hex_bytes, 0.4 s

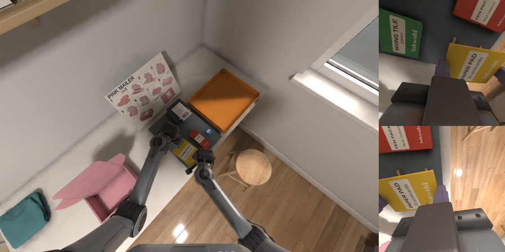R 55 853 117, -5 100 4, 79 7 -60, 0. L -76 849 215, 6 100 -5, 80 -8 -60, 0. Base. Head 0 69. Camera 932, 0 93 36, 100 0 0

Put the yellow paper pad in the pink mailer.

7F68456258057B53F8FFF5918F365180E8693ECFF0800800800800800
